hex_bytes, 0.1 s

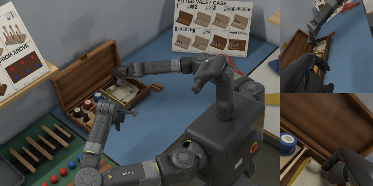R -190 1452 1593, -17 97 16, -72 -24 66, 0, tips 15 37 125, 21 51 126, 6 52 126, -10 42 56, -22 42 51. L -149 1314 1184, 0 100 -1, -14 -1 -99, 33, tips 15 -23 124, 24 -71 125, 7 -70 125, -10 -40 66, -21 -39 59. Base. Camera 1496, -3 69 72, 100 5 0

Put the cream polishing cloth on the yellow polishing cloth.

800800800800800800FFF7EB73984780F8718198038818278017F18347FD7FA820800800800800800800A97800800800800800800800800800800800800800800800800800800
